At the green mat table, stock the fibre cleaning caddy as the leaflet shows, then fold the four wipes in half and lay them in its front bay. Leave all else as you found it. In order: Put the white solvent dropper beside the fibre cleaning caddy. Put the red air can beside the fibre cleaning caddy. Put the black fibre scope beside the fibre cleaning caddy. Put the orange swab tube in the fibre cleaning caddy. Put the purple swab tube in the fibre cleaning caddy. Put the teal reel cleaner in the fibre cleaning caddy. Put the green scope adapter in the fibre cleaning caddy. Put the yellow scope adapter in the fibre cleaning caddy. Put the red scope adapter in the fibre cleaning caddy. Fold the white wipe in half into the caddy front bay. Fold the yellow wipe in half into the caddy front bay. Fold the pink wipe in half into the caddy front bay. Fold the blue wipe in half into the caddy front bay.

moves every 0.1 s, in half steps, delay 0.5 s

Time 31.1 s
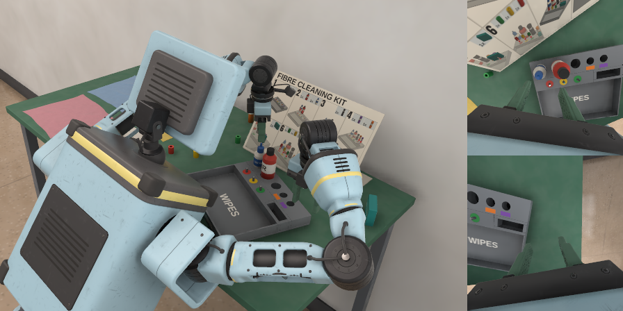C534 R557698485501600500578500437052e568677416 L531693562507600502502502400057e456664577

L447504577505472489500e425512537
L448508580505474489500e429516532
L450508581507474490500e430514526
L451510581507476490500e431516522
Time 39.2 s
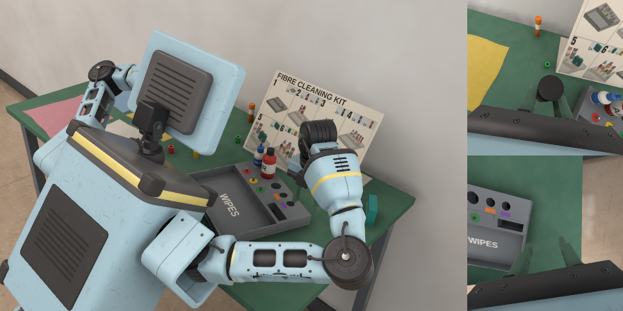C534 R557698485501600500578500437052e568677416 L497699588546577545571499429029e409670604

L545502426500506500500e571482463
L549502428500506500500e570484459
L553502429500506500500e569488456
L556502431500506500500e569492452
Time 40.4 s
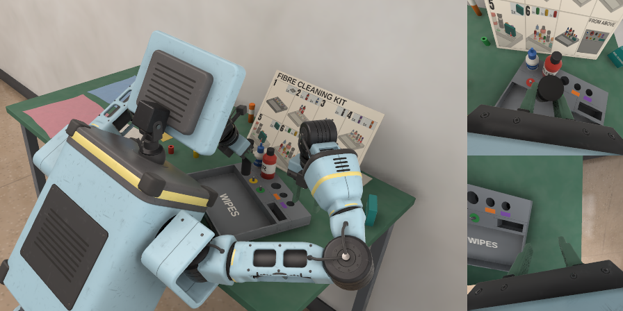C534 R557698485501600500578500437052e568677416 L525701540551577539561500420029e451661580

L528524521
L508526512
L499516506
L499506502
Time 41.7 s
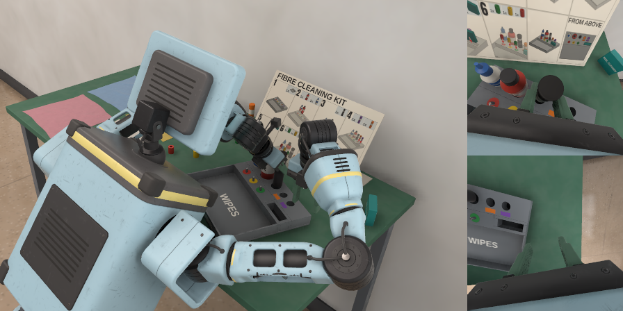C534 R557698485501600500578500437052e568677416 L548708538552577537558500419029e463668571

hold
L499500497
L499502497
L498504499
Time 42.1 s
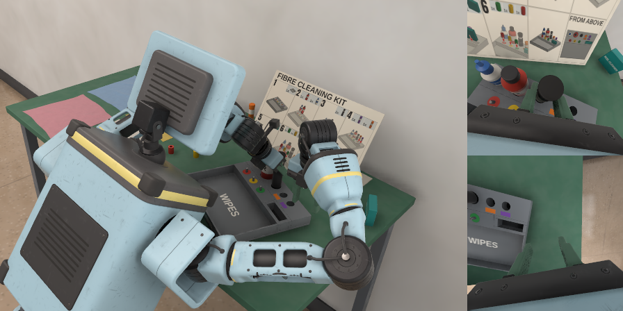C534 R557698485501600500578500437052e568677416 L548709539552577537558500419029e463668572

L500506500
L500508500
L500508500
L500508500
L500508500
L500510500
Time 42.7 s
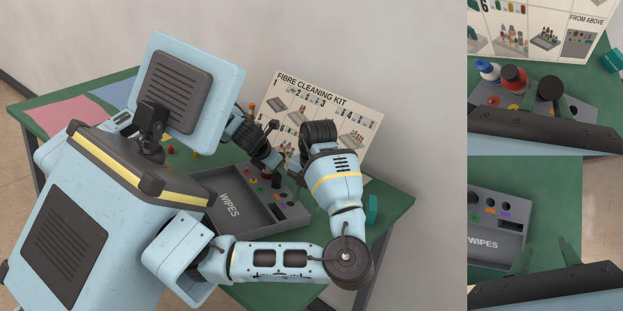C534 R557698485501600500578500437052e568677416 L547710538552577537558500419029e463669572

L500510500
L500508500
L500508500
L498510499
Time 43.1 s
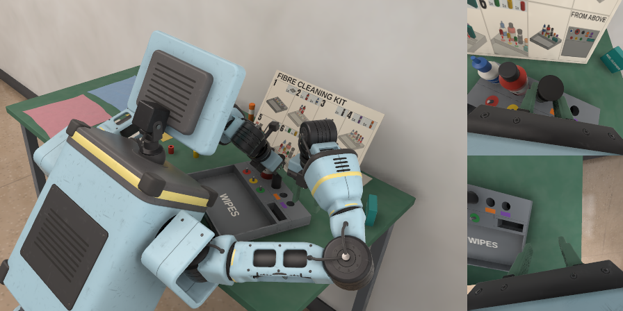C534 R557698485501600500578500437052e568677416 L548712538552577537558500419029e464670572

L498510499e501498498
L500508500
L500506500
L500508500
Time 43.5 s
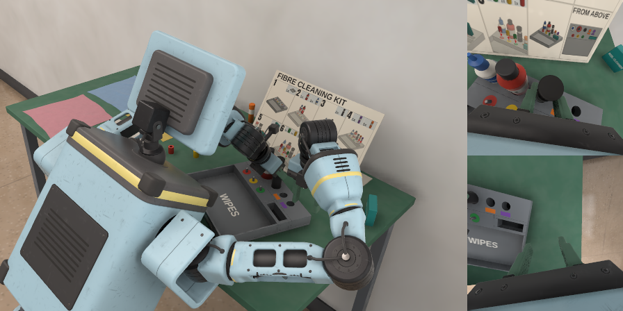C534 R557698485501600500578500437052e568677416 L548714538552577537559500419029e464671572

L500508500
L500508500
L500508500
L500500500
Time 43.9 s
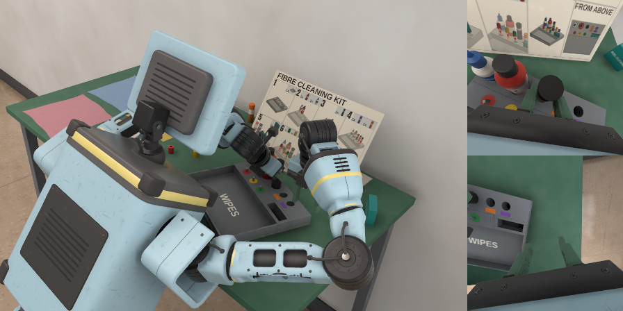C534 R557698485501600500578500437052e568677416 L548716538552577537558500419029e464671572

hold
hold
hold
hold
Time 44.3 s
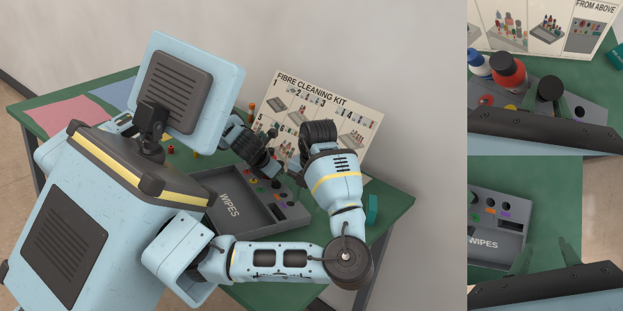C534 R557698484501600500578500437052e568677416 L547717538553576538558500419029e464672572

hold
L500500500500500500510
L500500500500500500507
hold
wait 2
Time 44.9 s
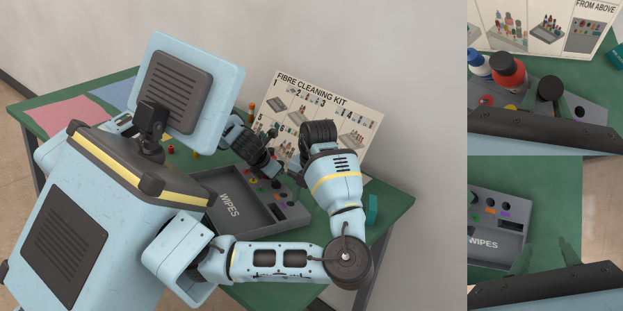C534 R557698485501600500578500437052e568677416 L548717538552577537558500419029e464672572

hold
L492486494
L480470485
L465452476
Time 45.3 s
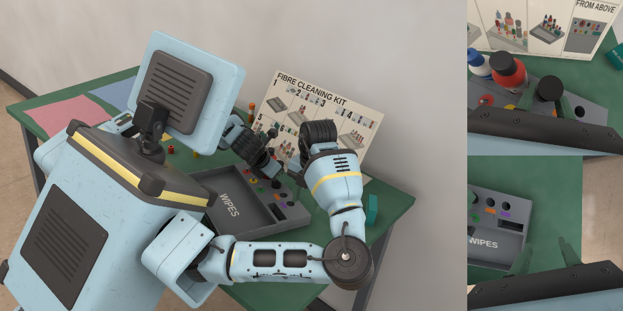C534 R557698485501600500578500437052e568677416 L548717538552577537558500419036e464672572

L451440477500500500503
L440446498
L432462525500500500505e450472539
L429480548e439484554
L430492559499500502504e435496559
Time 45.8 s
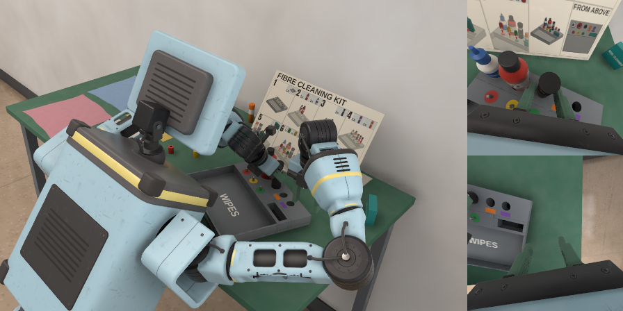C534 R557698485501600500578500437052e568677416 L543711535552577537558500419036e463668572

L433500564e432506560
L436500566499500502504e429510556
L441498570e424512554
L446498574500498500500e422514549
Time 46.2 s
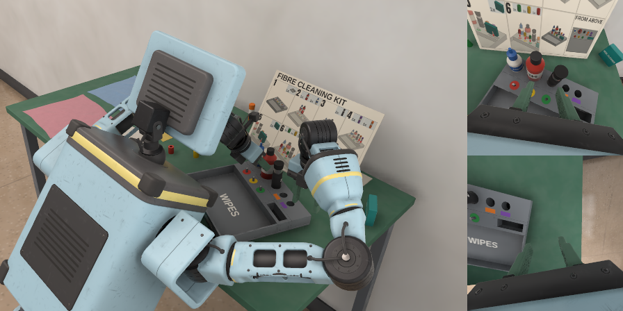C534 R557698485501600500578500437052e568677416 L529702539553576537558499419044e453662580

L452502579e422518543
L459502583502498501503
L471504586
L479504589
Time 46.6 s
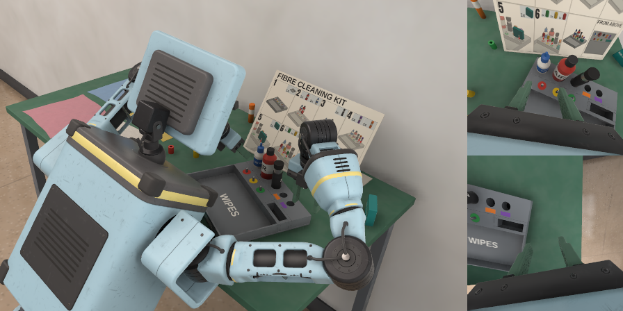C534 R557698485501600500578500437052e568677415 L517701552553577537558499418052e441664590

L487506590
L493506591
L497506592500498500500e456520511
L497506592e459516508
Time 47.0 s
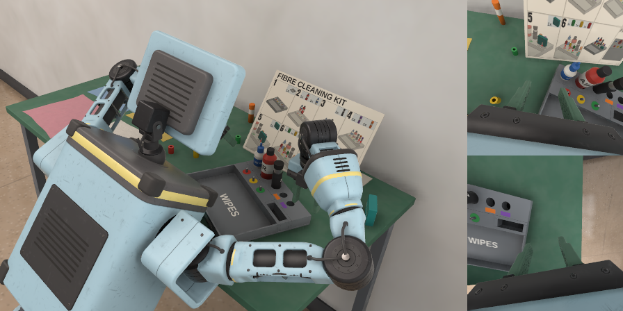C534 R557698485501600500578500437052e568677415 L507702569552576538559500419055e424668600

L497506591500498500500
L497508591
L502508590500498500500
L508510591
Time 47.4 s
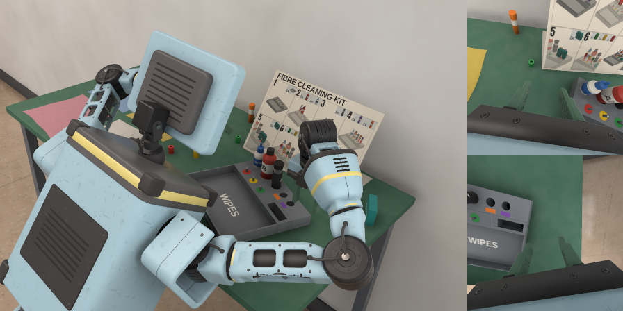C534 R557698485501600500578500437052e568677416 L504703589552577538559500419055e411675605

L518512589
L527516584e517508501
L540520579e533506499
L549522574e545508498
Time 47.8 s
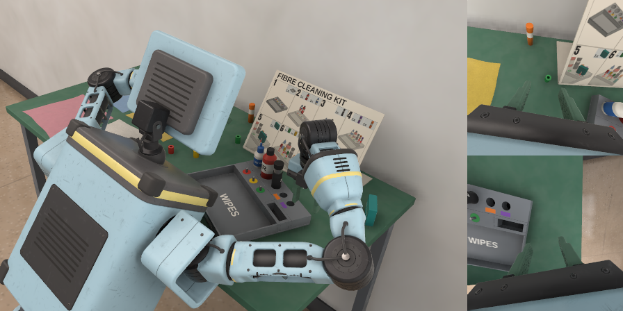C534 R557698485501600500578500437052e568677415 L504705610551577538560500420055e403679607

L552524562
L548520549
L539518535
L529510524501498498500
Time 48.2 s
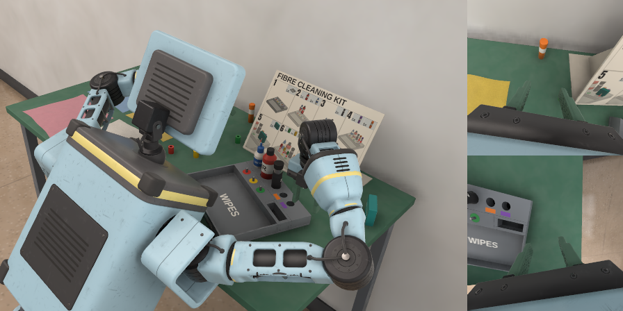C534 R557698485501600500578500437052e568677416 L510708631551577539560500420055e406683608

L515504511
L505500502
hold
hold
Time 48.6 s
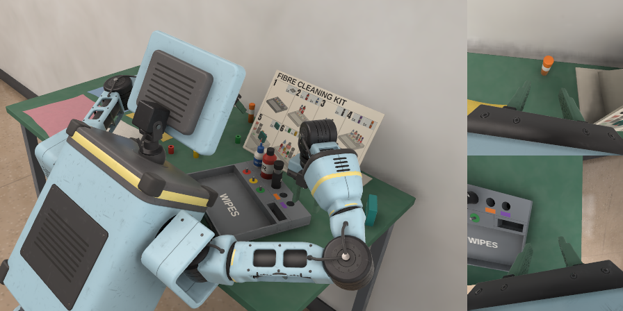C534 R557698485501600500577500437052e568677416 L518713642551577538560500420055e415685607

L505504504
L511508509
L520512515
L526516520500500500497
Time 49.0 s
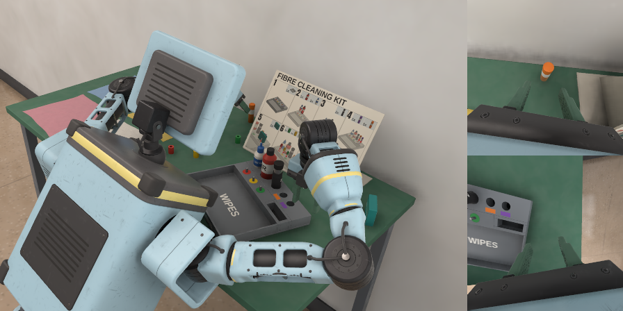C534 R557698485501600500578500437052e568677416 L521714644551577539561500421055e419686606

L528518521
L527516523502500501493
L527512523
L524510519501500498497
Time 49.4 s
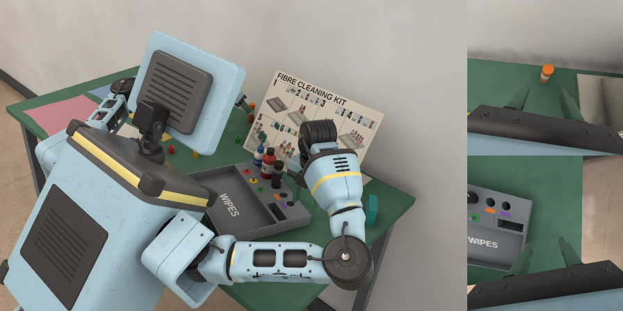C534 R557698485501600500578500437052e568677416 L524716646551577539561500421055e422687606

L519508512
L511504509
L507500505
hold
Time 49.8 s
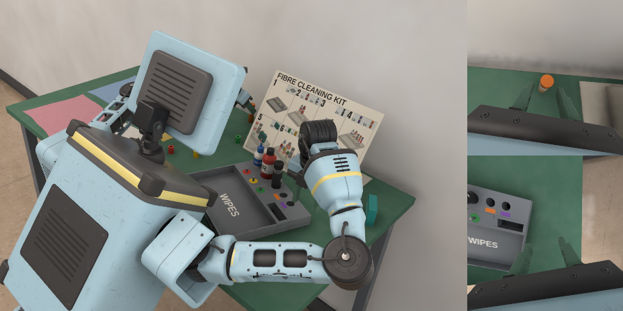C534 R557698485501600500578500437052e568677416 L529719650550577539561500421045e428688604

hold
L500500500500500500460
L500500500500500500460
L500500500500500500460
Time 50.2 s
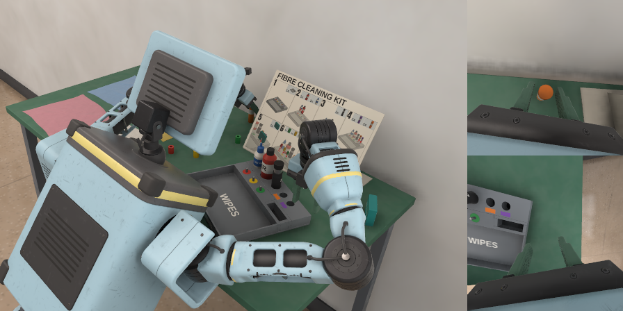C534 R557698485501600500578500437052e568677416 L532720653551577539561500421042e434690602

L500500500500500500473
hold
hold
hold
hold
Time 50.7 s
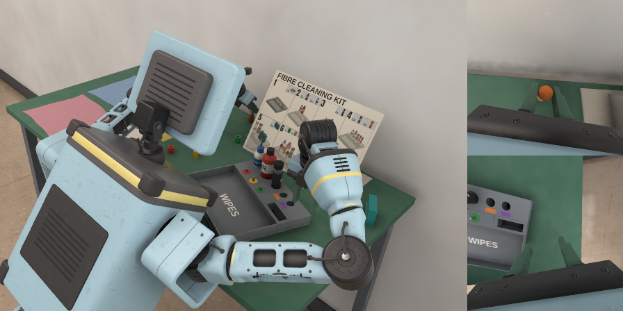C534 R557698485501600500578500437052e568677416 L533720653551577539561500421023e434690602

R503500499 L495484496
R504500500500500500503 L491464492e488474501
R507500499 L480442485
R510502498500502500505 L469432476
R512502499 L460438463
R512502499 L453454449
R510502498500502500500 L448474440
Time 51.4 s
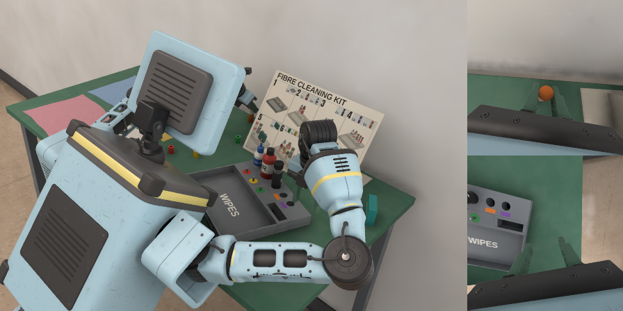C534 R558698484501600500578500437052e568677415 L532719653551577539561500421023e434689602

R510502498500502500504 L444488434e435488513
R512502499 L445494430e437490510
R512500499 L447498427e445494506
R512500499500502500500 L452498425e453494503
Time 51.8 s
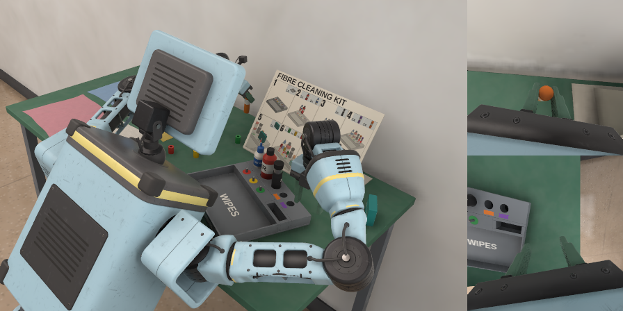C534 R560698484501600500577500436057e568677415 L526706647551576539561500421023e426682604

R512500499500502500504 L458500421
R510502498 L468498418499500502500
R510502498 L476500415
R512502499500502500500 L484502412
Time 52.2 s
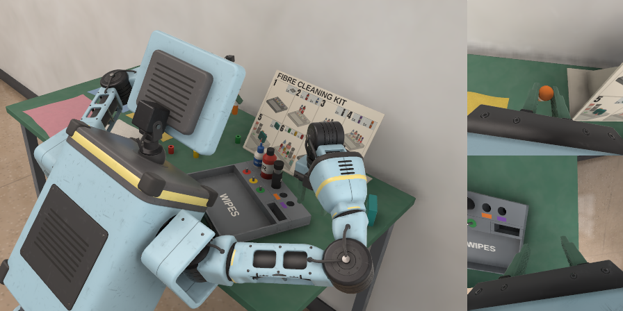C534 R562698484500600500576500436061e568678415 L514702633551576540561500421023e411680606

R512502499500502500504 L493502412e513482495
R512502499 L500500410e527478492
R512500499 L504500410e533474490
R511502500500502500500 L506502411
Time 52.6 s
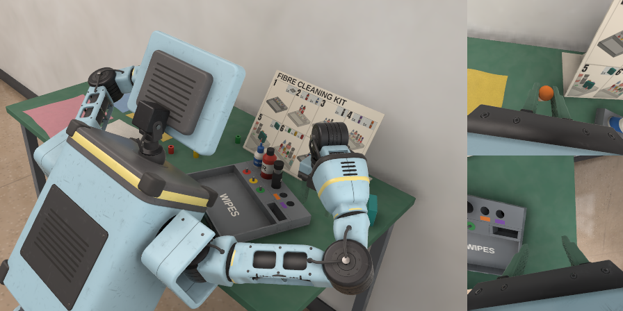C534 R565699483500600500576500435065e568679414 L505701614551576540561500421023e403678607

R509502500500502500505 L508502412
R510500498500502500500 L510500413
R512500499 L514500412500502500500
R512502499 L521502413500504500500
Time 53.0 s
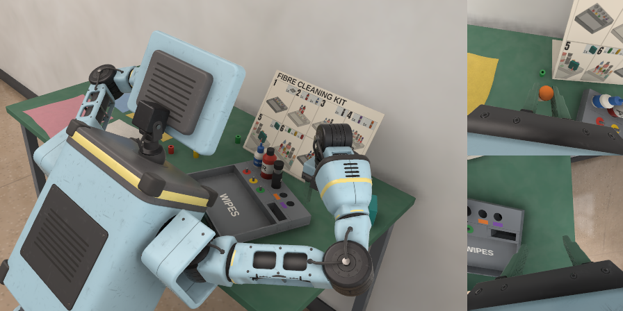C534 R567699483500600500575500434069e568679414 L503701594551576539561500421023e408674605

R512502499500502500504 L524502415e566474468
R512502499 L532502418500504500500e569474462
R512502499 L537502420500508500500e568480460
R512502499 L544504423500508500500e567484457
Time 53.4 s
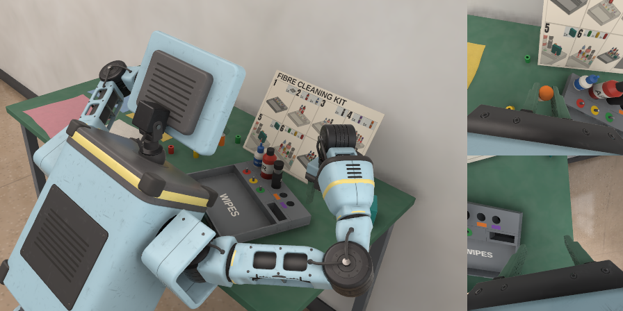C534 R569699483500600500574500433074e568680414 L505701577551577539561500421023e416670603

R510500498500502500504 L548504425500508500500
R510500498 L554502426500510500500
R512502499 L557502429498512499500
R512502499 L558504432498510499500
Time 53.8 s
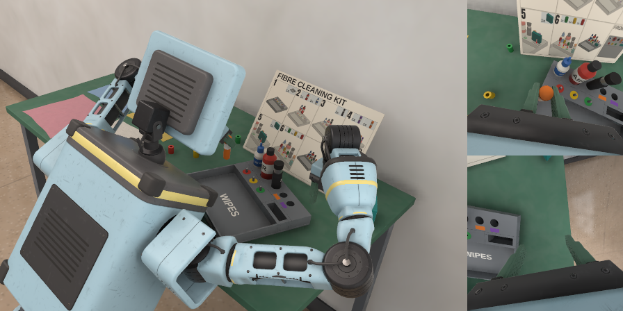C534 R572699483500600500574500432078e568680414 L511701556552576538558500419023e435664594

R512500499500502500504 L558504432500510500500e555498445
R510500498 L560502432500510500500e550494441
R509500500 L561502440501510498500
R511502500 L570504465501508498500
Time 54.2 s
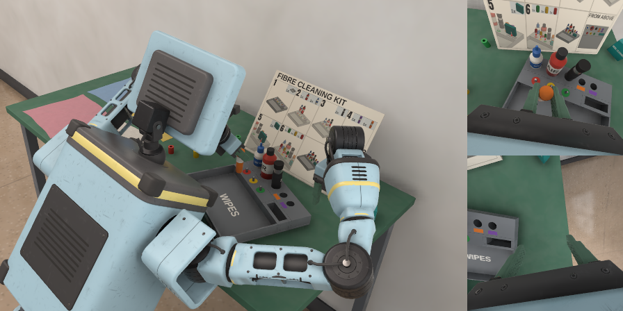C534 R574700482500600500573500432082e568681413 L522702540554577534553501415023e449662583

R512502499500502500503 L577506494500506500500
R512502499e497492497 L571510518
R509500500e497492497 L557516529
R504500500e500500500 L533524525
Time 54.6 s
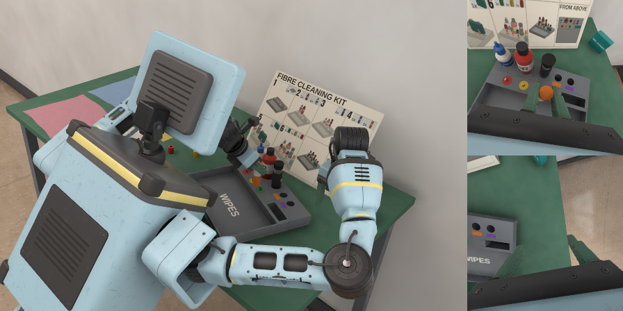C534 R577700482500600500572500431086e568681413 L535703525556577530547500412023e461662570

R503500499 L511526514
R503500499 L500516504
L497506501
L499500502
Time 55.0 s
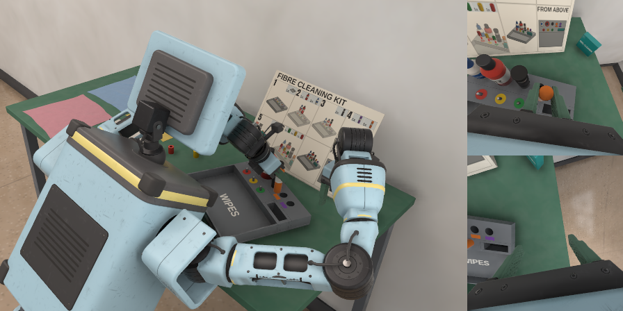C534 R579700482500600500572500430089e568680413 L549704523557577528544501410023e466666565

hold
hold
hold
hold
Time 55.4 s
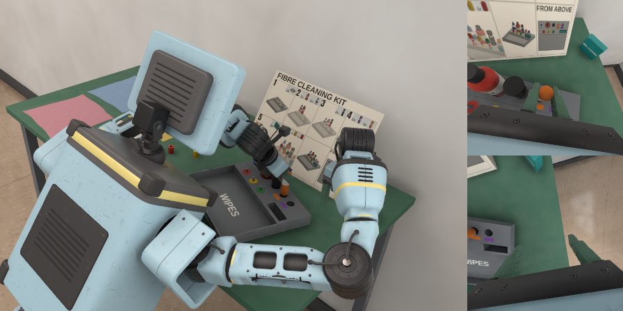C534 R580700482500600500572500430089e568680413 L553709527558577528543500410023e467669566

L499502502
L499504502
L499508502
L500508500
L500510500
L500510500
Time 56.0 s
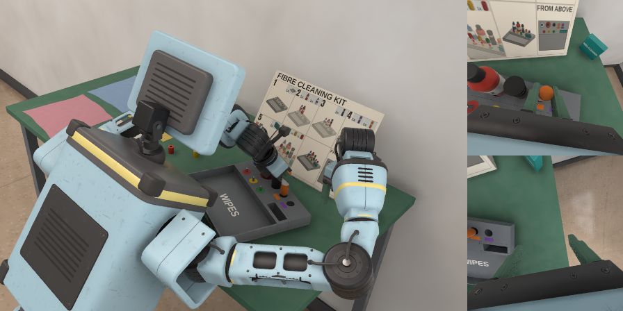C534 R580700482500600500572500430089e568680413 L553709527557577528543501410023e467669566

L500510500
L500508500
L500508500
L498510499
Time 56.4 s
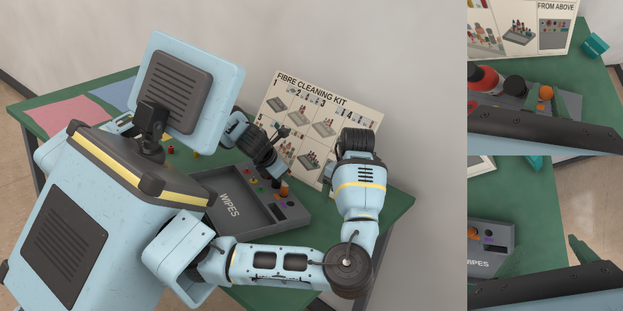C534 R580700482500600500572500430089e568680413 L553711527557577528544501410023e467670567

L500510500
L500508500
L500508500
L500508500
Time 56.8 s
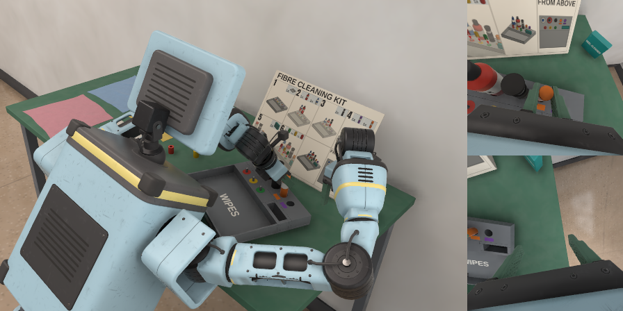C534 R580700482500600500572500430089e568680413 L553712527557577528544501410023e467671567

L500508500
L500508500e497498503
L500510500e497498503
L500508500
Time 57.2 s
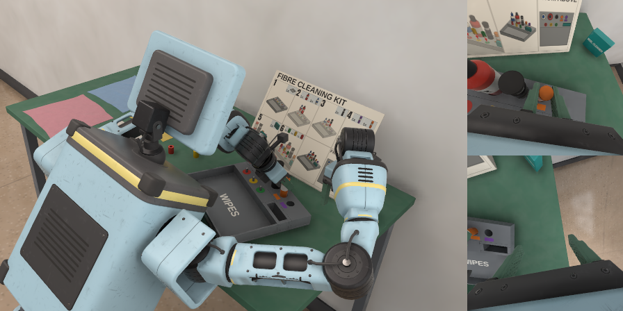C534 R580700482500600500572500430089e568680413 L553715527557577528544501410023e468672567

L500508500
L500508500
L500508500
L500510500
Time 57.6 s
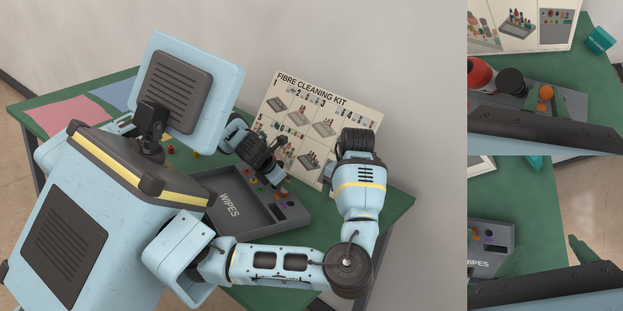C534 R580700482500600500572500430089e568680413 L553716527558577528543500410023e468672567

L500500500
hold
hold
L500500500
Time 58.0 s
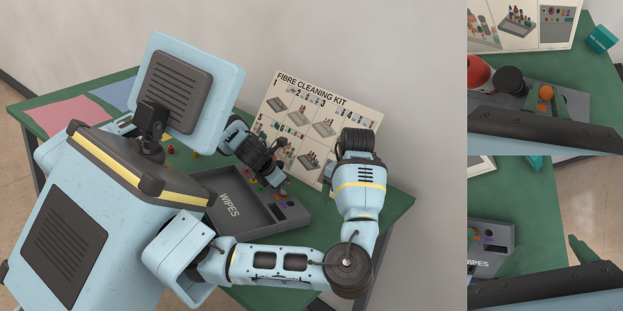C534 R580700482500600500572500430089e568680413 L553718527558577528544500410023e468673568

hold
hold
L500500500500500500510
L500500500500500500506
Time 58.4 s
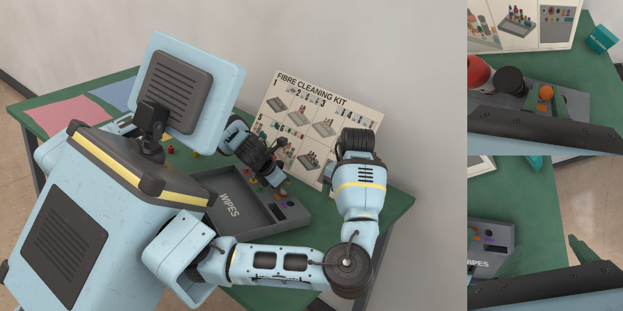C534 R580700482500600500572500430089e568680413 L553718527557577528543501410023e468673568

hold
hold
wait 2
L489486495
L478470490
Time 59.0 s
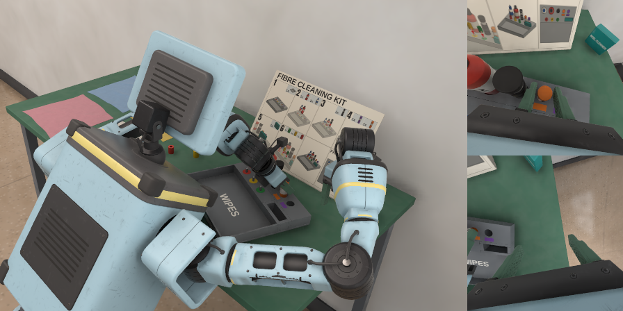C534 R580700482500600500572500430089e568680413 L553718527557577528543501410029e468673568

L462452483500502500500
L449442482500504500504
L435450498499514502500
L429466517498522504503e443480560
L429482532500528504500
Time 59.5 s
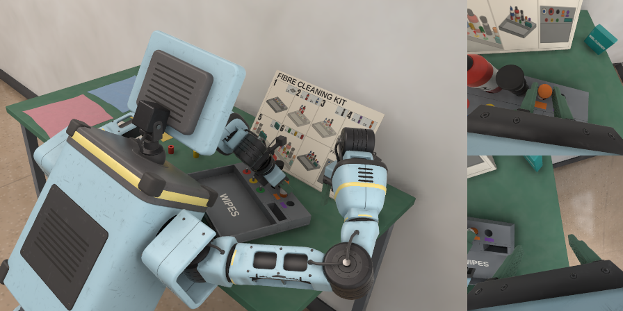C534 R580700482500600500572500430089e568680413 L552716526557577528543500410029e468672568

L431492538500532504504
L433498538499534506500
L432498540498534505503
L433498538498532504500e421524561
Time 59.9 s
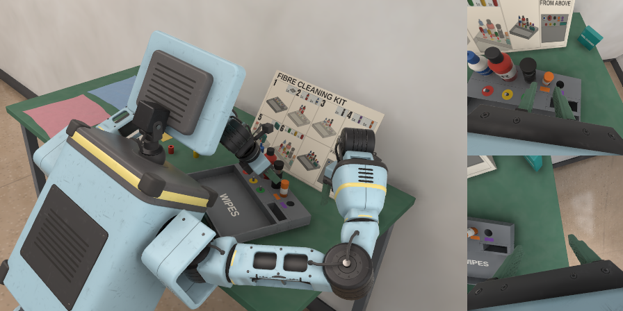C534 R580700481500600500572500430089e568680413 L539705525559577523537500407036e462667572

L433500538500532504503e420526554
L433498538500532504500e418528547
L435500539500532504503e415532544
L436500537500532504500e419534536
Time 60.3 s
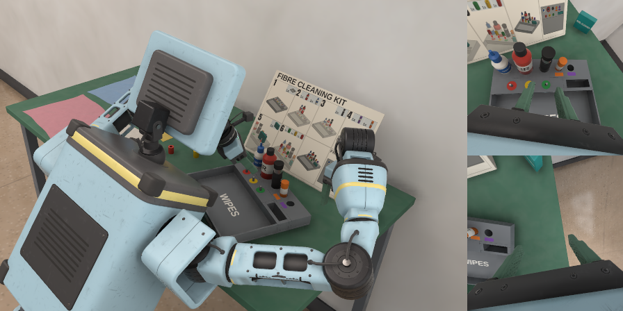C534 R580700482500600500572500430089e568680413 L524703533561579509513501401043e447668588

L434502537498534504500e415536530
L436502536499534502500
L436502536499532502503
L437502534501532503500
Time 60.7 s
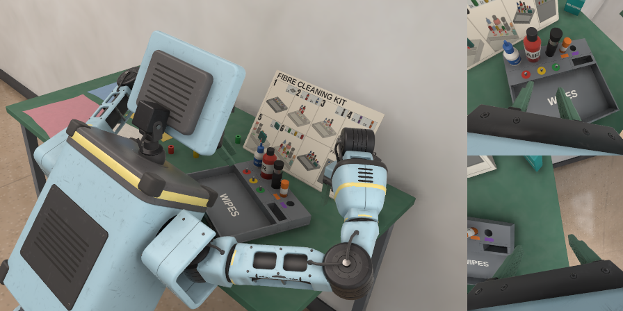C534 R580700482500600500572500430089e568680413 L508702543559581492486501401049e425675602

L437504534501534503500
L437506534499534502500
L439506534500532500500
L439506534500532500500
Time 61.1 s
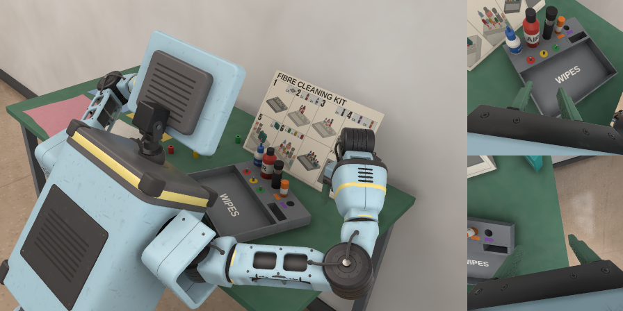C534 R580700482500600500572500430089e568680413 L495702550555581479464500407052e411682607

L440504533500534500503e442516492
L437504534501534503500e445512491
L438506532501532503500e452512490
L439508526500532500500
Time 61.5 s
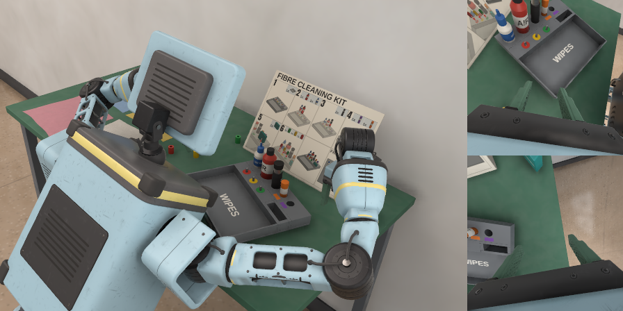C534 R580700482500600500572500430089e568680413 L481703557547581467442500418052e395689609

L437510518500534500500
L437514505502534501500
L441516490502532501500
L447520472499530502500
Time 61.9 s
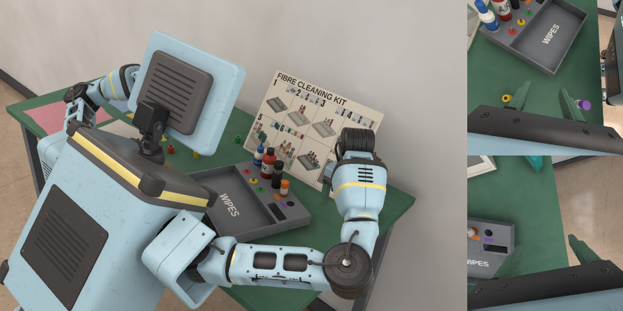C534 R580700482500600500572500430089e568680413 L468704565538582456424500435055e382694607

L453522462499526502500
L465518465500518500500
L477512473500512500500
L489506484
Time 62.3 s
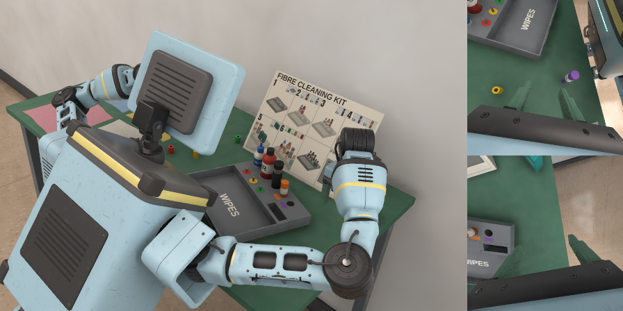C534 R580700482500600500572500430089e568680413 L452707567524582448409501459055e370697604

L497502497
hold
L500500500
L501500498
